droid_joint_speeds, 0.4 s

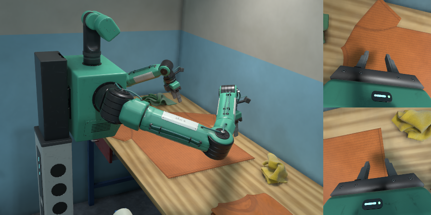R joints 71 39 -66 96 65 -95 49, 673 -221 956, 25 -2 -97, 1 -100 2, 46. L joints 52 42 -43 110 49 -99 46, 637 252 960, 42 0 -91, 0 -100 0, 50. Torso joints 614. Base. Camera -392 -1460 1696, 44 82 -37, 89 -45 6

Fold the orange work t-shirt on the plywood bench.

[-0.01, 0.00, 0.01, 0.00, -0.01, 0.00, 0.00, 0.58, -0.01, -0.01, 0.01, 0.00, -0.01, 0.00, -0.01, 0.54, -0.086, 0.000, 0.000, 0.000]
